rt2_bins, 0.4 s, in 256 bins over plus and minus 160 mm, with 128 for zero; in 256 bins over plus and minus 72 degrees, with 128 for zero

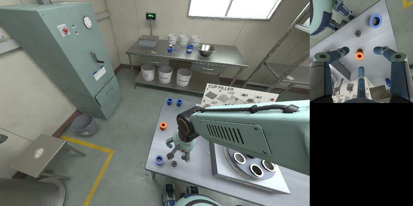R 227 108 183, 0 -2 -100, 94 34 0, 67, tips 0 -42 146, 36 21 147, -36 21 147. Base. Camera 52 216 706, 66 5 -75, 7 -100 0

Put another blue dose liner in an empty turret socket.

0 108 185 97 128 128 127 133 128 128 128 128 128 128 128 128 128 128 128 128
